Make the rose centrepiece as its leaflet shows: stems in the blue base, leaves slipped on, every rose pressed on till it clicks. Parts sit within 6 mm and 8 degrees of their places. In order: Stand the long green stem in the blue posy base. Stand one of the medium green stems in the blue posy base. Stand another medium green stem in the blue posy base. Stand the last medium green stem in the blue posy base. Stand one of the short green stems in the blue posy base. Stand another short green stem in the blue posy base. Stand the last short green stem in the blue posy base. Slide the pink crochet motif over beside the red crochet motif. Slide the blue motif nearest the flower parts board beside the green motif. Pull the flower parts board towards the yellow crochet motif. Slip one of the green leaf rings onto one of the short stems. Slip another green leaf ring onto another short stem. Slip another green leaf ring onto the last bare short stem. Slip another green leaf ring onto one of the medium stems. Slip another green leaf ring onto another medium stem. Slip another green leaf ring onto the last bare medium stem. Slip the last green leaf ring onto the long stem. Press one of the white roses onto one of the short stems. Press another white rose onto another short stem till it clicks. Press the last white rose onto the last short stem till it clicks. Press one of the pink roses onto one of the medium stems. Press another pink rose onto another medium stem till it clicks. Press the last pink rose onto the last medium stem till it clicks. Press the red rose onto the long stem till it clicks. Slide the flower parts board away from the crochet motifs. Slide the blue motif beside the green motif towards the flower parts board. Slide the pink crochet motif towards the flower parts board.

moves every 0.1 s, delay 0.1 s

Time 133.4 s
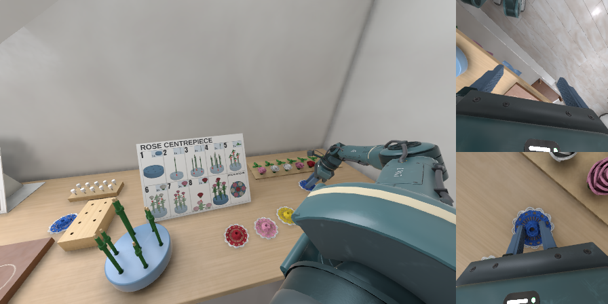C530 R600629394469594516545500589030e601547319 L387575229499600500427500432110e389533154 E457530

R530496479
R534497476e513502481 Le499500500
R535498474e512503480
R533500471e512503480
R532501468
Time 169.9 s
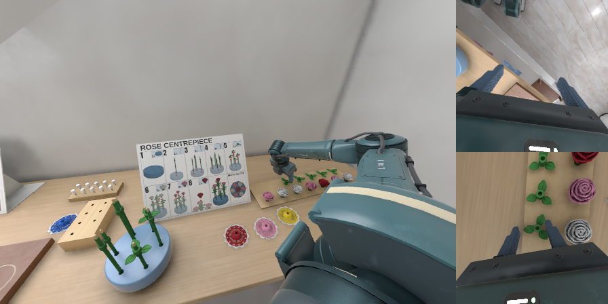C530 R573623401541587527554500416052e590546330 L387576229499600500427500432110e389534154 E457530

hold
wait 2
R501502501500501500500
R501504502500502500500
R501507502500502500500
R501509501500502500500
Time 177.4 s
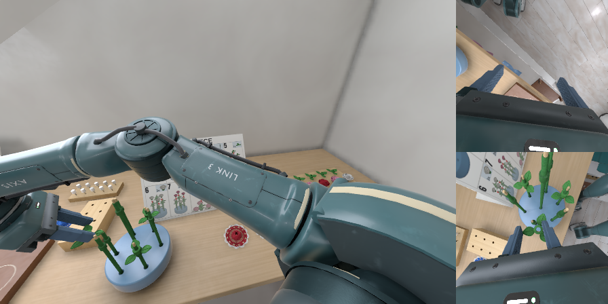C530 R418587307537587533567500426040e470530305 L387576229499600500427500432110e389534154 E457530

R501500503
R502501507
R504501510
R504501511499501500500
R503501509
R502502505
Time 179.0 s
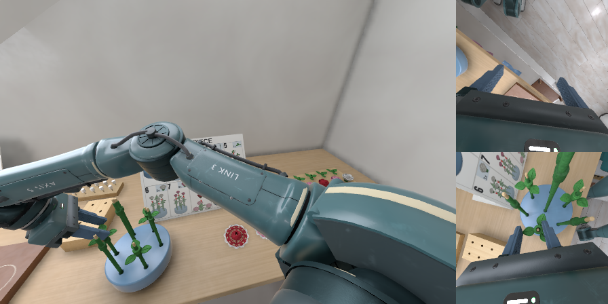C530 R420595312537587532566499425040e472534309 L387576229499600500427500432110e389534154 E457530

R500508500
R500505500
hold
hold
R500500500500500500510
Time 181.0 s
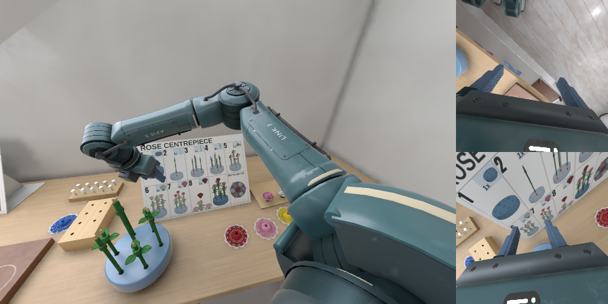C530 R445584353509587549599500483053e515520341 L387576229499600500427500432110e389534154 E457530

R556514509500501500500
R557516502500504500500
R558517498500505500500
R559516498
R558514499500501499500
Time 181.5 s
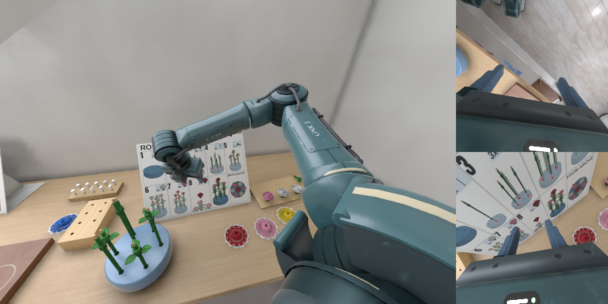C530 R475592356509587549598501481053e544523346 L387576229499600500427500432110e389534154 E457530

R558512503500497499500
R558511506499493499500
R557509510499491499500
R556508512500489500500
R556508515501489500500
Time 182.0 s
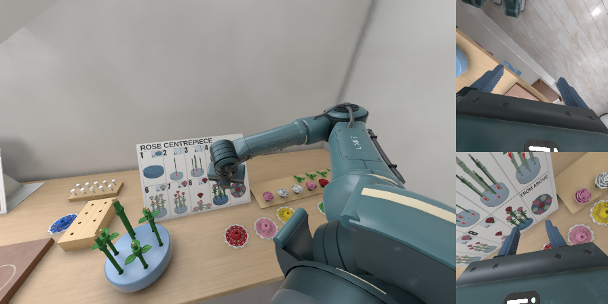C530 R507597360504587549600501492053e582538335 L387576229499600500427500432110e389534154 E457530

R556509517500490499500e562543446
R556510519500492499500e549536443
R556511520501494499500
R556513521500496499500
R554514522500497500500
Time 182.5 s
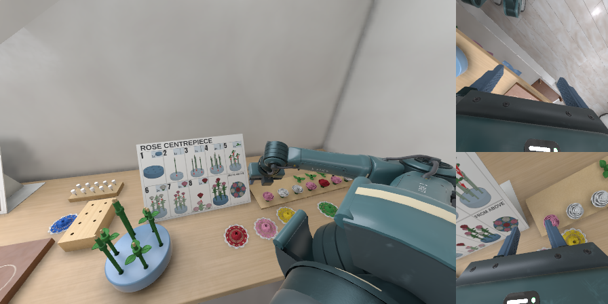C530 R537603370496587550600500507053e607556307 L387576229499600500427500432110e389534154 E457530

R553516524e512512467
R552516526e507509477
R550517528e504505486
R548517530501499500500e501502495
R547518532e499500503
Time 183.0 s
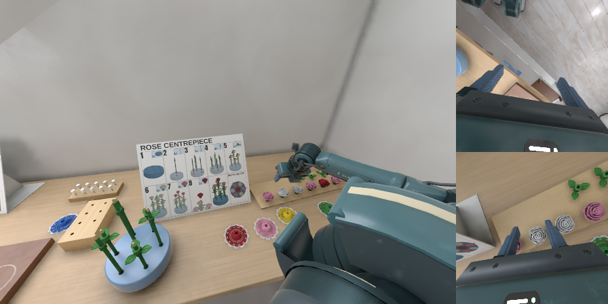C530 R565612384495587549600501510053e611560296 L387576229499600500427500432110e389534154 E457530

R545518534500499499500e497499510
R541516532500498499500e495499514
R536514528e494499515
R530511522
R523508517501499500500
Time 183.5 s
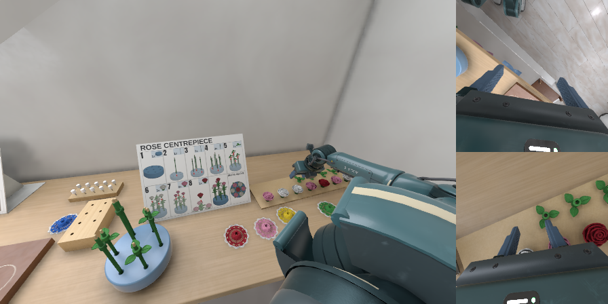C530 R587620400494587549599500512053e609560302 L387576229499600500427500432110e389534154 E457530

R515505511
R510503507
R506502505
R503502503
R501501501
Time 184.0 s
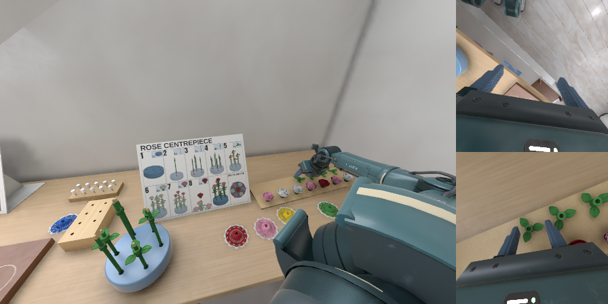C530 R594623405493586550599500513053e607559305 L387576229499600500427500432110e389534154 E457530

hold
hold
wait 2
R501502501
R501505502
R500507503500499500500
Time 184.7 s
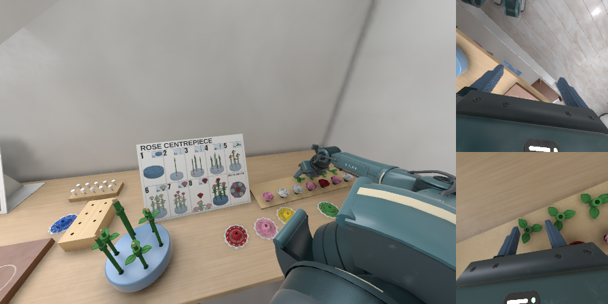C530 R595624405493587550599500513053e607559305 L387576229499600500427500432110e389534154 E457530

R500509502
R500509501
R500508500e499504501
R500505500
R500503500
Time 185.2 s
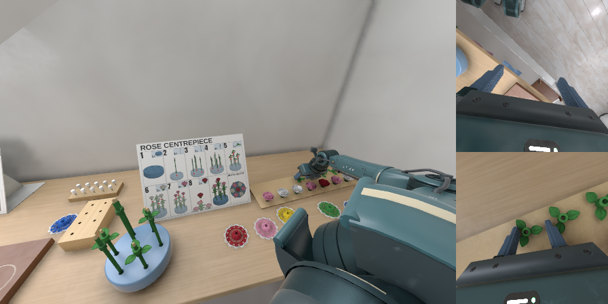C530 R595628406493587550599500514052e606559307 L387576229499600500427500432110e389534154 E457530

hold
hold
R500501500500500500460
R500501500500500500460
R500501500500500500460
R499501500500500501460
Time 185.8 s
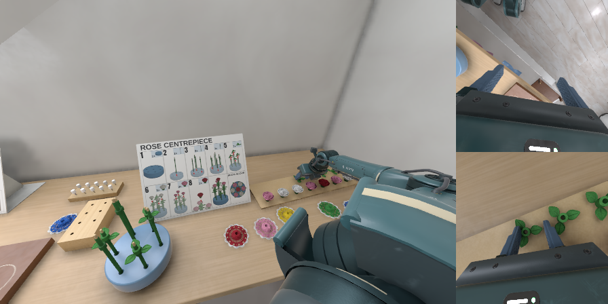C530 R595628406493586550599500514041e606559307 L387576229499600500427500432110e389534154 E457530

hold
hold
R500501500499500500500
hold
hold
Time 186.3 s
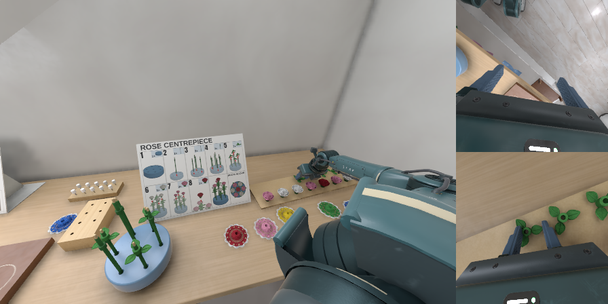C530 R595628406493587549599500514040e606559307 L387576229499600500427500432110e389534154 E457530

R500494499
R498487498500499500500
R487480494500495500500
R476476487500490500500
R464475481500486500500e506503485
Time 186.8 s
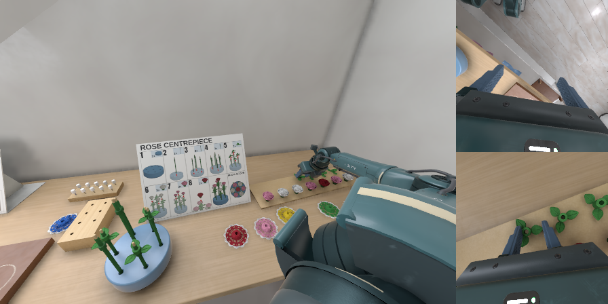C530 R591621404491587549598500519040e608559304 L387575229499600500427500432110e389534154 E457530

R457476476500483500500e505504486
R453477474500481500500e505502486
R452479473500481500500e504500490
R451480472500480501500e502501494
R451482471500480501500e501499497
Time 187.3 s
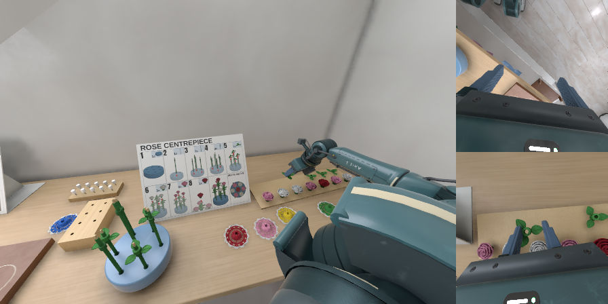C530 R570610392478587545589499546040e610560298 L387576229499600500427500432110e389534154 E457530

R451483471500480500500e500498501
R451484470499480500500e500498503
R451484470499480500500e498497508
R450485471499480500500e496496513
R449487473500480500500e494494518
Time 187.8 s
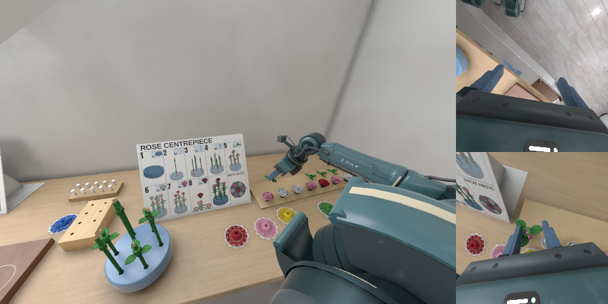C530 R541600374462587532563499577040e610558300 L387576229499600500427500432110e389534154 E457530

R448487474500481501500e490491524
R447487476500481501500e488489528
R447487478500481500500e484486533
R446488479499481500500
R446488480499481500500
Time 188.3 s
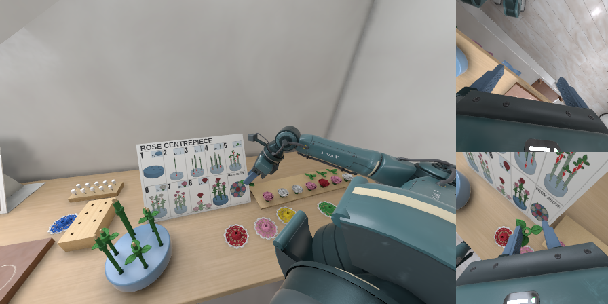C530 R513593361453587516532499595040e601551317 L387576229499600500427500432110e389534154 E457530

R447488480500481500500
R447487479500481501500
R447488478500481501500
R446488478500481501500e458475531
R447487479500481500500
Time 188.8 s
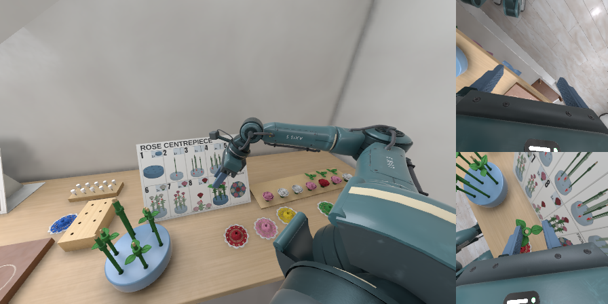C530 R484587349450587498496500600040e581539336 L387576229499600500427499432110e389534154 E457530

R447487479500481500500
R447488478500481500500
R447487478500481501500
R447487478500481501500
R448488479500482501500e442488507
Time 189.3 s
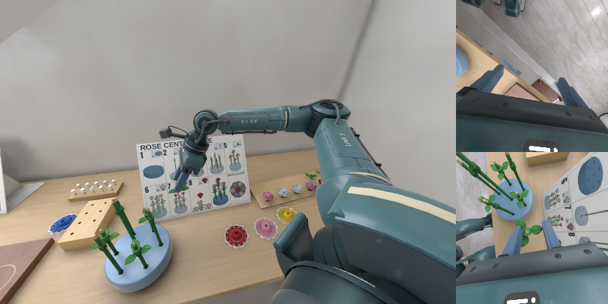C530 R458580339454587482464500593040e558530345 L387576229499600500427499432110e389534154 E457530

R452489481500484500500e445489502
R458491483501485500500
R466493486500488501500
R474493490500491501500
R483496494500494500500
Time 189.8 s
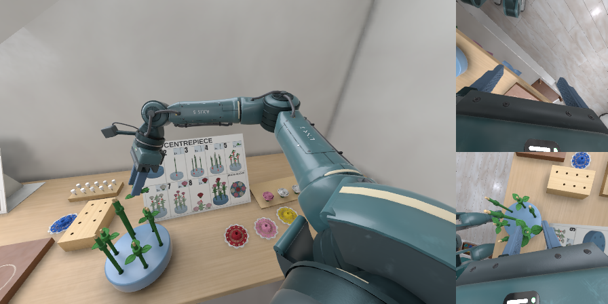C530 R432575328461587469437500578040e527526346 L387576229499600500427500432110e389534154 E457530

R489497495500496500500
R493498497500498501500
R496499499
R498500500500499500500
hold
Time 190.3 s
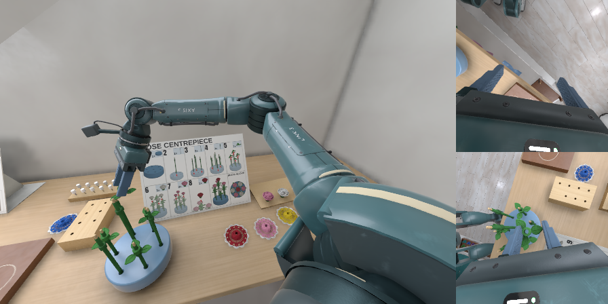C530 R427574326463587467433500574040e522526345 L387576229499600500427500432110e389534154 E457530

hold
hold
hold
R497500499500501500500
R493500497
R490501496500501500500
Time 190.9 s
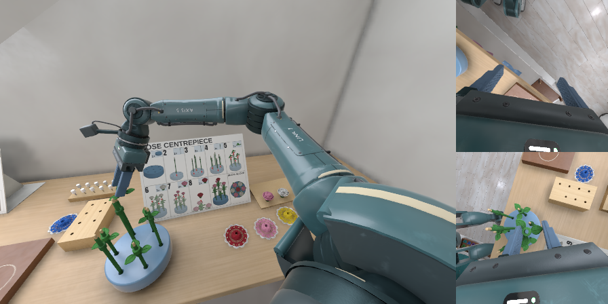C530 R426574326463587467433500575040e521526345 L387576229499600500427500432110e389534154 E457530

R490502496
R493502498500501500500
R495501498
R497501499
R499502499
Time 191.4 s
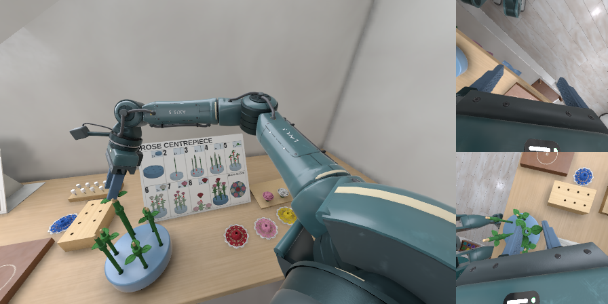C530 R422574324463587467434500575040e518527344 L387576229499600500427500432110e389534154 E457530

R500505500
R500508500
R500510500
R500511500
R501513501
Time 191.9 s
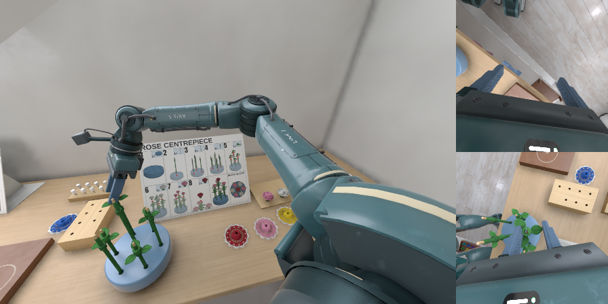C530 R422579324462587467434500575040e518529344 L387576229499600500427500432110e389534154 E457530

R501514501
R500512500
R500510500
R500508500
R500505500
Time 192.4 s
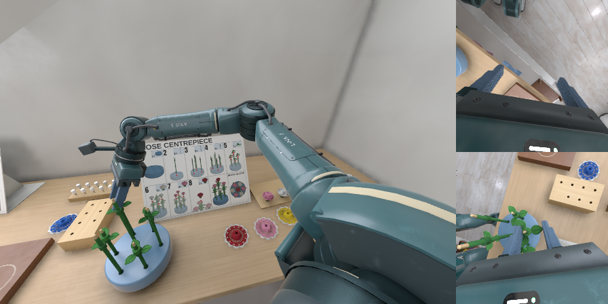C530 R422585324463587467434500575040e518531345 L387576229499600500427500432110e389534154 E457530

R500502500
hold
hold
hold
R500500500500500500510
R500500500500500500505
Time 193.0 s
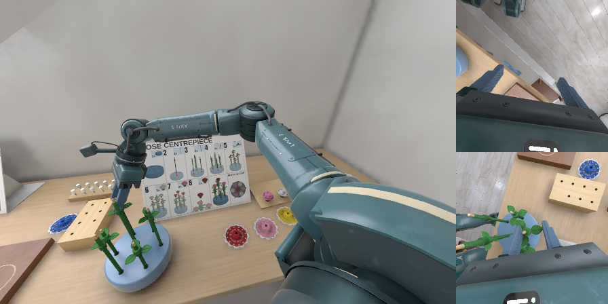C530 R422585324462587467434500575040e518532345 L387576229499600500427500432110e389534154 E457530

hold
hold
hold
hold
R500496501500500500507
R501489501e502492499
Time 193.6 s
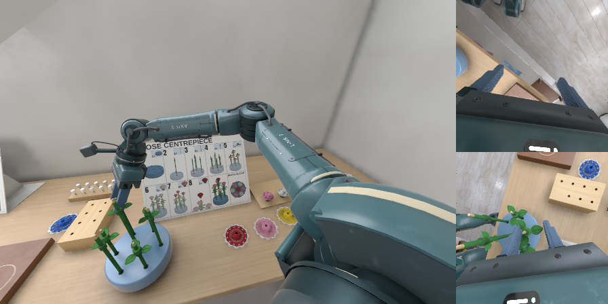C530 R422585324463587467434500575045e518532345 L387576229499600500427500432110e389534154 E457530

R508482504500502500500
R518481509500505500500
R532487515500509500500
R545499520500514500500
R553508523500517500500
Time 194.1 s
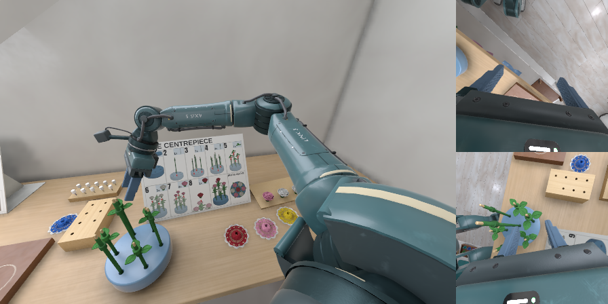C530 R435578331458587473445500584052e533527347 L387576229499600500427500432110e389534154 E457530

R556512524500517500500e562502498
R555513523500517499500e560506494
R555513523500518499500e559512490
R556513523500518500500e557516485
R556512522499518500500
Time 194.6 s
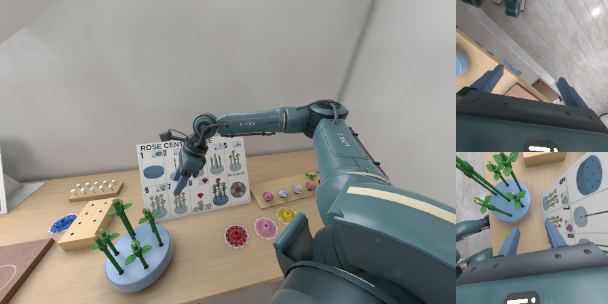C530 R462585342452587487472499596052e560531345 L387576229499600500427500432110e389534154 E457530

R556511522499518499500
R556511522500518499500
R557510522500519499500
R557510521500519500500
R557510520500519500500
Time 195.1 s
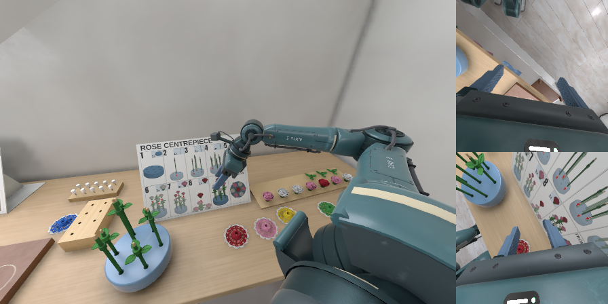C530 R496591355450586505511500599052e594546326 L387576229499600500427500432110e389534154 E457530

R557510520500519499500e532525460
R556511521500518499500e524523463
R556512522500518500500e520521463
R556512522500518500500e517516465
R555512523500518499500e513512470
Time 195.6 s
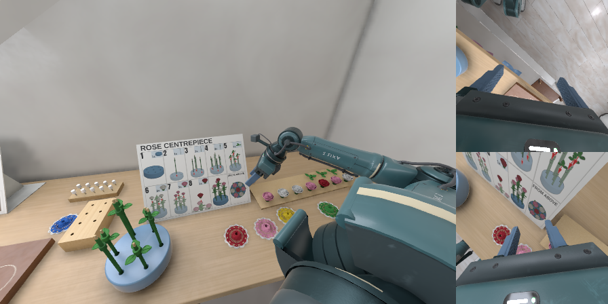C530 R527597367455586522544500590052e607557305 L387576229499600500427500432110e389534154 E457530

R555514524500517499500e509510475
R554514525500516500500e507507479
R553515526500516500500e504505486
R552516528500516499500e502504492
R552516528500516499500e501503495
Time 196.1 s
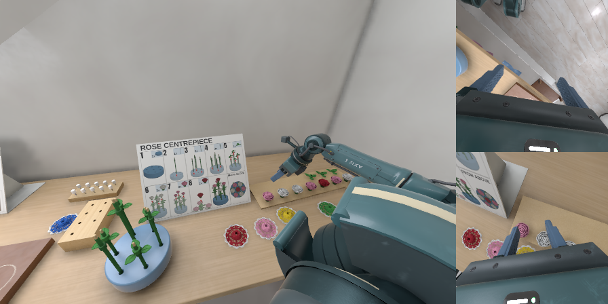C530 R556604381464587534569500572052e611561296 L387576229499600500427500432110e389534154 E457530

R552516528500515500500e500502499
R552515528500515500500e499501502
R552515528501515500500e497502508
R552515528501515500500e496501511
R553516528500516500500e495498513
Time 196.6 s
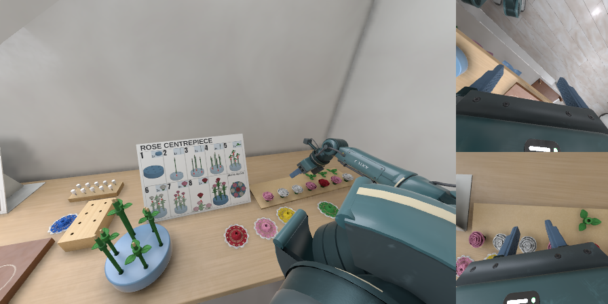C530 R584613396474587543587501550052e610562298 L387576229499600500427500432110e389534154 E457530

R550515527500515499500e493497518
R546514525500514499500e491499520
R538513522501512499500
R529511517501509500500
R521508513500506500500
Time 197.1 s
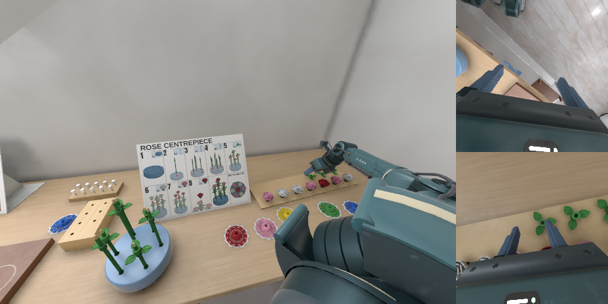C530 R607621408485587548596501528052e605561308 L387576229499600500427500432110e389534154 E457530

R515506510500504499500
R509504506500503499500
R505502503
R503501502500501500500
hold
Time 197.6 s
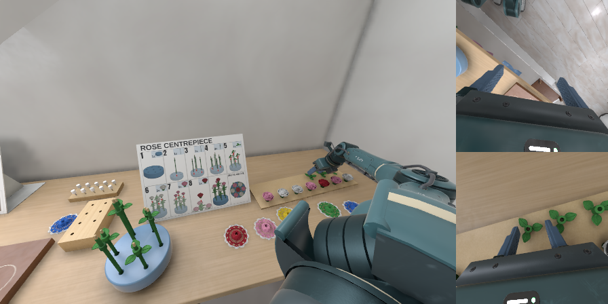C530 R612623410488587548597500524052e603560312 L387576229499600500427500432110e389534154 E457530

hold
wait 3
R499502501
R499504502501499500500
R499507502501498500500
R500510501
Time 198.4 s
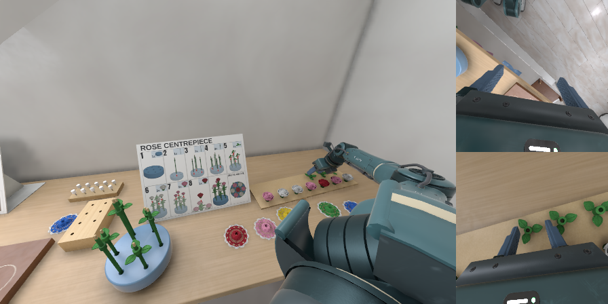C530 R612624411487587549597500525052e602560314 L387576229499600500427500432110e389534154 E457530

R500509501
R500508501
R500505501
R500503500
hold
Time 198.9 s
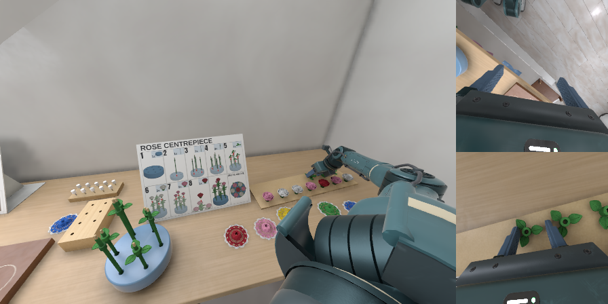C530 R612628412487587548597500525052e601561315 L387576229499600500427500432110e389534154 E457530

hold
hold
R500501500499500500460
R500501500499500500460
R499501500500500500460
R499501500500500501460
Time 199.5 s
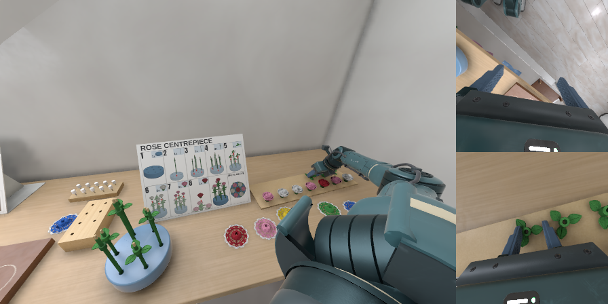C530 R612628412487587548597500525041e601561315 L387576229499600500427500432110e389534154 E457530

hold
hold
hold
hold
R499493499500499500500
R496485498
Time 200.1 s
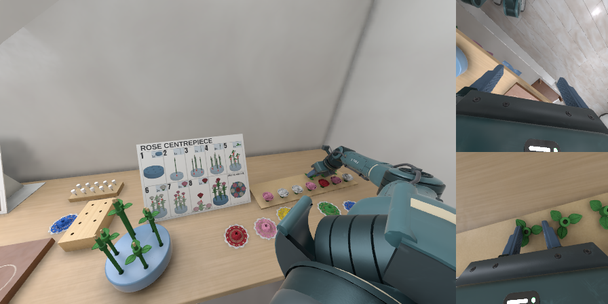C530 R612627411487587548597500526040e601561315 L387576229499600500427500432110e389534154 E457530

R484479493500495500500e510498486
R471477487500490500500e512502480
R460476481500486500500e512504476
R451477477500483500500e511501477
R448480474500481500500e509501480
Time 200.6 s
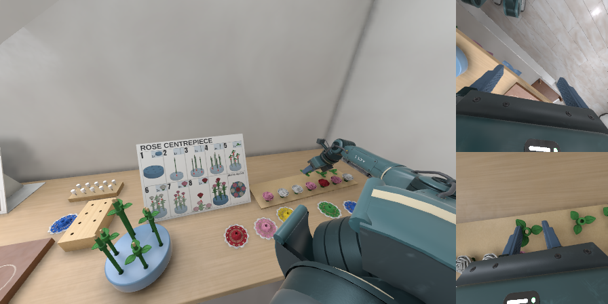C530 R595615404478587545590499544040e607561304 L387576229499600500427500432110e389534154 E457530

R446482472500481500500e506504485
R447483471499481501500e504504488
R447484470499480501500e503501491
R447486469500480501500e503499493
R447487468500480500500e501499498
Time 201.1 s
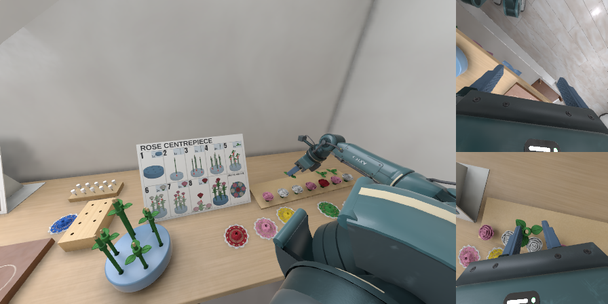C530 R567606388464587535569499573040e610561298 L387576229499600500427500432110e389534154 E457530

R447487468499480500500e500499501
R447486468499480501500e499499504
R447487468499480501500e498497508
R447486468500480501500e495495514
R447485469500480500500e494493518
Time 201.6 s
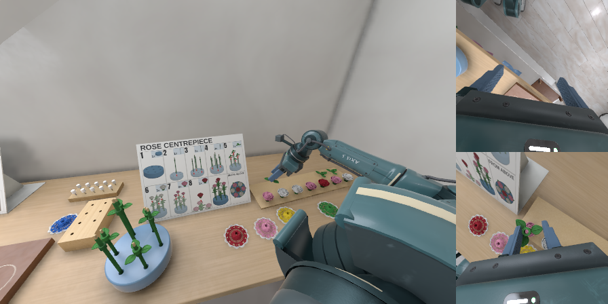C530 R539598370454587520538499592040e609560301 L387576229499600500427500432110e389534154 E457530

R447485470499480500500e492491523
R447485470499480500500e488489528
R448485469500481500500
R448485469500481501500
R448486469499481501500
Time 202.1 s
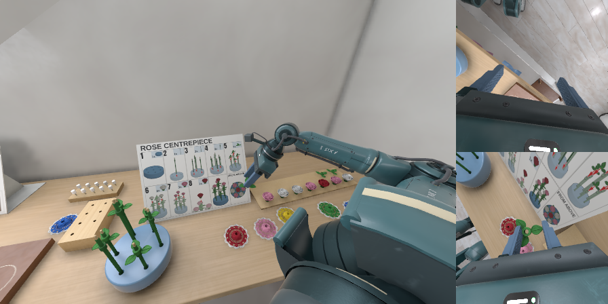C530 R511591354451587502503499600040e602553316 L387576229499600500427500432110e389534154 E457530

R448486469499481500500
R449486469500481500500
R449485469500480501500
R448485469500480501500
R448485470500481500500e451469530
